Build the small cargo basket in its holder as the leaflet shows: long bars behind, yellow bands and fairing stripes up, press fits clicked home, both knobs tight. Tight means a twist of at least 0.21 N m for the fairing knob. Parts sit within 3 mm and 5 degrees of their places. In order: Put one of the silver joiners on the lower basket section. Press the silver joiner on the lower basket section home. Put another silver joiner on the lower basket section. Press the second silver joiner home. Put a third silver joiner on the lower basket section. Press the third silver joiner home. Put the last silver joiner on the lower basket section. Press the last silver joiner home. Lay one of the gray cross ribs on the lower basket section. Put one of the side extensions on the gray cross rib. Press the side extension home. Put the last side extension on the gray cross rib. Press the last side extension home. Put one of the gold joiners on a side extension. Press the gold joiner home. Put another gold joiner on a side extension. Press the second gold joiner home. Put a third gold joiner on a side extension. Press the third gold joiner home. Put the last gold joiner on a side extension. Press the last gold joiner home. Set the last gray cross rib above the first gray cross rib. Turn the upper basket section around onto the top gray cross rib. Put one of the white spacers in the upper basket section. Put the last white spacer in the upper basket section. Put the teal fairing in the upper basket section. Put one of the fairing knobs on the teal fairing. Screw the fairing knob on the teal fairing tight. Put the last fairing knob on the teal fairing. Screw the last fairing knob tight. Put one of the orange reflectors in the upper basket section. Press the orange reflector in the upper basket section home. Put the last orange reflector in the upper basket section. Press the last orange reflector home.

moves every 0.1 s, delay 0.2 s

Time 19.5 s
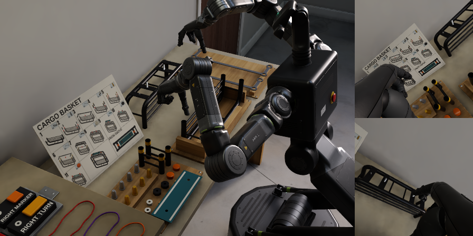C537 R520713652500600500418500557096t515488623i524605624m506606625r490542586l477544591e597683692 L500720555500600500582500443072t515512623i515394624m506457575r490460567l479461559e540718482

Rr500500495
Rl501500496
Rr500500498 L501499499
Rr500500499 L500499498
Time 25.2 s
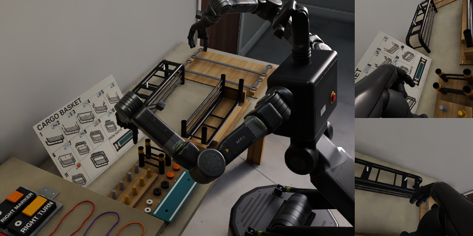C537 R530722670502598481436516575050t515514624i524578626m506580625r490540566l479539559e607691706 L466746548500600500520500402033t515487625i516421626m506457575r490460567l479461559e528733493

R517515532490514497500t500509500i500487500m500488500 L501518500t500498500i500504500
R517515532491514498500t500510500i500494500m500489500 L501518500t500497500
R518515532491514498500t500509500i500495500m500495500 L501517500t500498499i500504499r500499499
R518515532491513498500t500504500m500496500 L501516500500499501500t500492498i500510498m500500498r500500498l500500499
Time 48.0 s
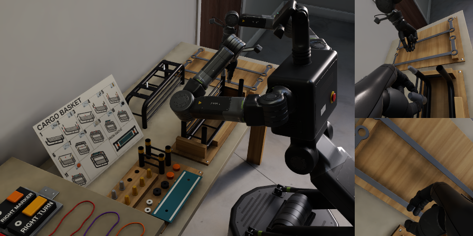C537 R558771722463563431530578555014t515532625i524562626m506561625r490540566l479539559e646724723 L565745654500600500505500400004t516465624i516439625m507455563r490458556l478458551e514732586

L525508527e517496527
L514515515
L505515505
hold
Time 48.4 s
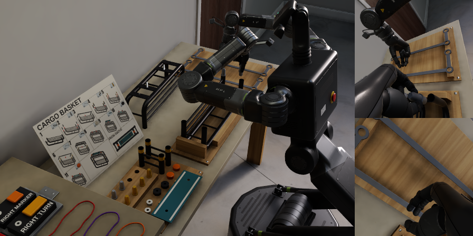C537 R558771722463563431530578555014t515532625i524562626m506561625r490540566l479539559e646723723 L578748668500600500504500400004t516465624i516439625m507455563r490458556l478458551e521727597

hold
L500499498500501500500
hold
L500499499
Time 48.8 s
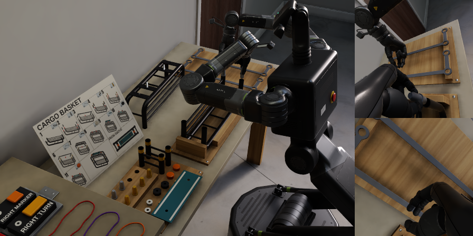C537 R558771722463563431530578555014t515532625i524562626m506561625r490540566l479539559e645723723 L578751668500600500504500400004t516465624i516439625m507455563r490458556l478458551e521729597

L500500499
L500505498
L500512497499500501500
L500516497
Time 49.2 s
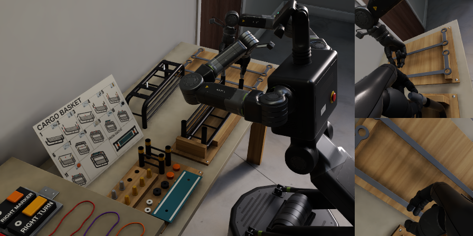C537 R558771722463563431530578555014t515532625i524562626m506561625r490540566l479539559e646723723 L578752668500600500503500400004t516465624i516439625m507455563r490458556l478458551e521730597

L500516499
L500511499
hold
hold
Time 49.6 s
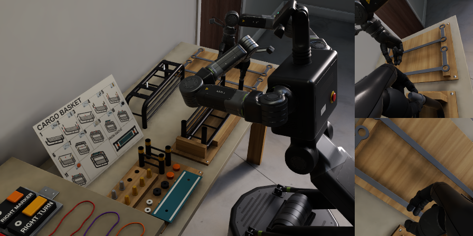C537 R558771722463563431530578555014t515532625i524562626m506561625r490540566l479539559e646723723 L578758668499600499503499400004t516465624i516439625m507455563r490458556l478458551e521733596

hold
hold
hold
L499499497
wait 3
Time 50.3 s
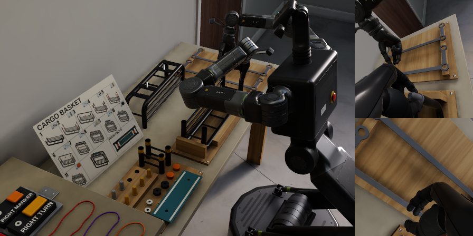C537 R558771722463563431530578555014t515532625i524562626m506561625r490540566l479539559e646723723 L578758668499600499503499400003t516465624i516439625m507455563r490458556l478458551e520733595

Lt501494498i501507498
Lt500499500i500501500
Lt500501500i500499500
Lt500502500i500499500
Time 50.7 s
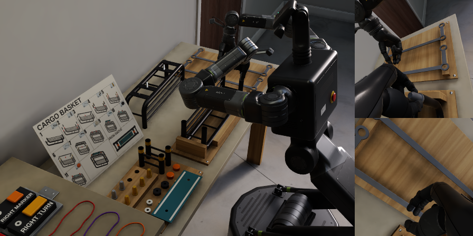C537 R558771722463563431530578555014t515532625i524562626m506561625r490540566l479539559e646723723 L578758668499600499503499400004t516465624i516438625m507455563r490458556l478458551e520733595

Lt500502500i500498500
L500500499t500503500i500498500
Lt500507500i500494500m500501504r500501502l500501501
Lt499507500m500502507r500502506l501502505
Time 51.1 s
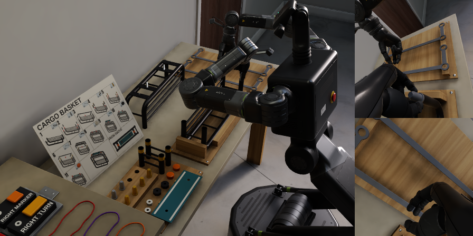C537 R558771722463563431530578555014t515532625i524562626m506561625r490540566l479539559e645723723 L578759668499600499503499400008t516468624i516435625m507455563r490458556l478458551e520733595

Li500498500m500502508l500502504
Lm499500506l501501506
L500495499m499500504r500500502
L500486499r500500502l501501504
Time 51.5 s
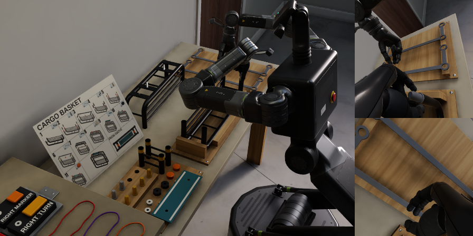C537 R558771722463563431530578555014t515532625i524562626m506561625r490540566l479539559e645723723 L578759668499600499503499400015t515474624i516431625m507457571r490460562l478460555e520733595

L500478500501500499500i499500500m500500502r500500502l500500502
L500474504r500500502l500500501
L500480509r500500502
L500493513
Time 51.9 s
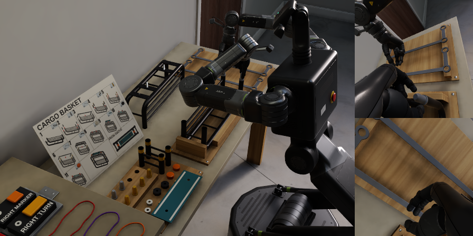C537 R558771722463563431530578555014t515532625i524562626m506561625r490540566l479539559e646723723 L578752668500600500503500400016t515475624i515431625m506457574r490460564l479461559e520730596

L500506513
L500513507
L500513501
hold
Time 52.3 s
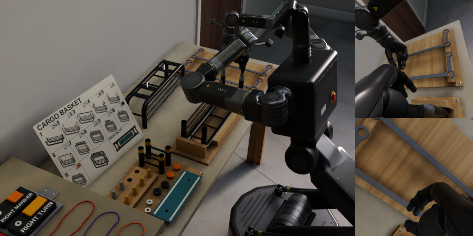C537 R558771722463563431530578555014t515532625i524562626m506561625r490540566l479539559e645723723 L578751673500600500503500400017t515476624i515431625m506457574r490460566l479461559e522729599

L499506499
L499496500
L499490499t501499501
L500490498
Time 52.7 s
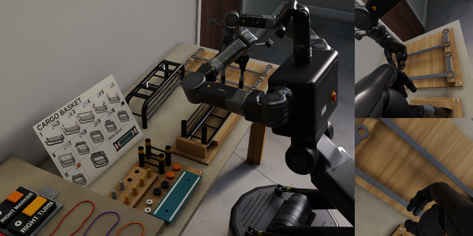C537 R558771721463563431530578555014t515532625i524562626m506561625r490540566l479539559e645723723 L578751673500600499503499400017t515476624i515431625m506457574r490460566l479461559e522729599

hold
hold
hold
L498490497t500502500i500499500
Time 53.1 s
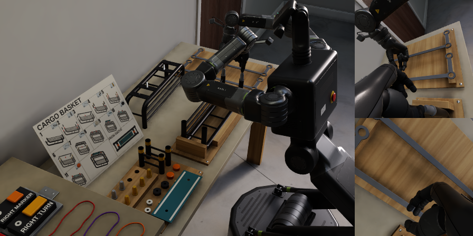C537 R558771722463563431530578555014t515532625i524562626m506561625r490540566l479539559e646723723 L578749673500600500503500400016t515475625i515431625m506457574r490460566l479461559e522728599

L494483492t500503500i500497500
L483483478500499500500e486491482
L473491465500498500500
L465496456
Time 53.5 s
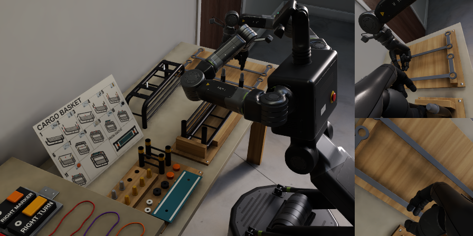C537 R558771722463563431530578555014t515532625i524562626m506561625r490540566l479539559e646723723 L575745670500600500503500400020t515477625i515428625m506457574r490460566l479461559e520726597

L463498453500499500500
L462499452500499500500
L463499453499498500500
L463499453
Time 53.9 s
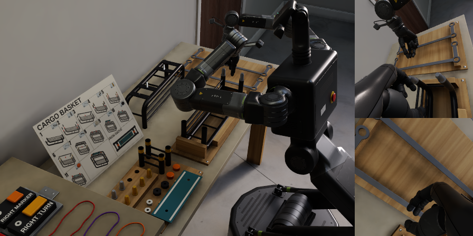C537 R558771722463563431530578555014t515532625i524562626m506561625r490540566l479539559e646723723 L560744652500600501506501400020t515478625i515428625m506457574r490460566l479461559e510728577

L462498453499498500500
L462498453
L462498452500499500500
L462499453500499500500e505502432
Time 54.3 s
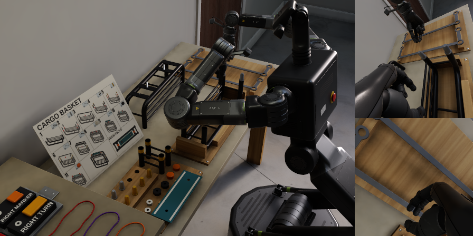C537 R558771722463563431530578555014t515532625i524562626m506561625r490540566l479539559e646723723 L545743634500600500508500400020t515478625i515428625m506457574r490460566l479461559e506731553

L463499453500498500500
L463499454
L463499453499498500500
L462499453
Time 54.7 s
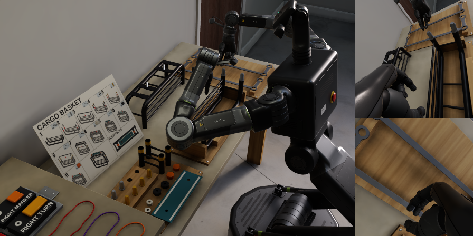C537 R558771722463563431530578555014t515532625i524562626m506561625r490540566l479539559e646723723 L530743616500600501510501401020t515478625i515428625m506457574r490460566l479461559e509732526

L462499453
L463500454500499500500
L463501454500498500500
L463503454
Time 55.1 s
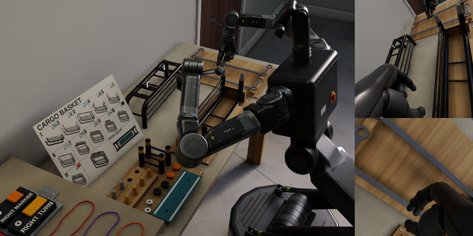C537 R558771721463563431530578555014t515532625i524562626m506561625r490540566l479539559e646723723 L515743598500600500512500401020t515478625i515428625m506457574r490460566l479461559e519729504

L462504453500498500500
L463505454
L463507454499498500500
L463508454
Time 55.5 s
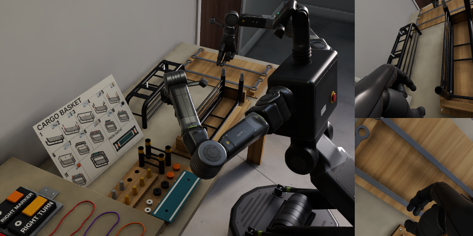C537 R558771721463563431530578555014t515532625i524562626m506561625r490540566l479539559e646723723 L501745582500600501514501401020t515478625i515428625m506457574r490460566l479461559e528725492

L464509454500498501500
L463509454500498501500
L465509455
L464509455499499500500
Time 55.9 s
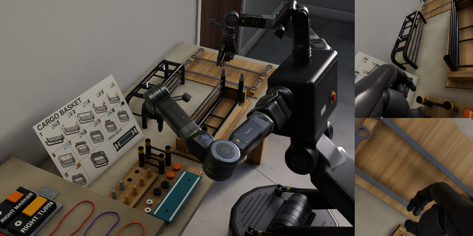C537 R558771721463563431530578555014t515532625i524562626m506561625r490540566l479539559e645723723 L484749562500600501517501401020t515478625i515428625m506457574r490460566l479461559e538716483

L464510454500498500500
L464510455
L464510455
L465513456499499500500
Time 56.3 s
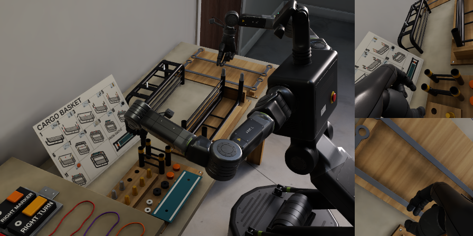C537 R557771721463563431530578555014t515532625i524562626m506561625r490540566l479539559e645723723 L469753544500600501519501402020t515478625i515428625m506457574r490460566l479461559e538717483

L467518459
L475528469499499501500
L484535480499499501500
L493535491
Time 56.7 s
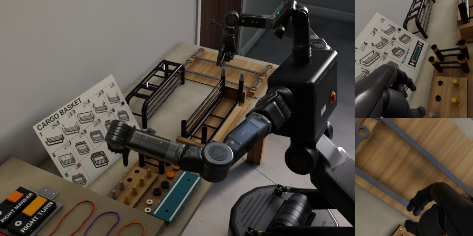C537 R557771721463563431530578555014t515532625i524562626m506561625r490540566l479539559e645723723 L456761528500600501520501402020t515478625i515428625m506457574r490460566l479461559e532724488

L498527497e499502501
L501516500
L501504500
hold
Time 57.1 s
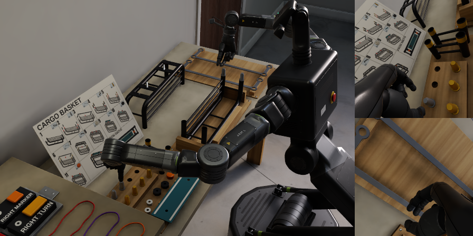C537 R557771721463563431530578555014t515532625i524562626m506561625r490540566l479539559e645723723 L454772525500600500521500402020t515478625i515428625m506457574r490460566l479461559e531725489

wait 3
L502498501
L502497502
hold
hold
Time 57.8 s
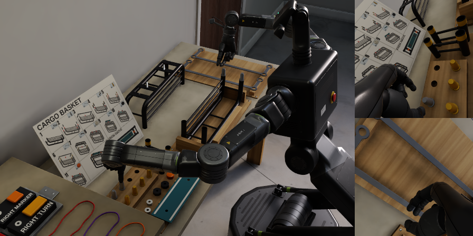C537 R557771721463563431530578555014t515532625i524562626m506561625r490540566l479539559e645723723 L454773525500600500521500402020t515478625i515428625m506457574r490460566l479461559e531725489

hold
L501506501t500496500i500502500
L501514501t500493500i500505500
L502523500
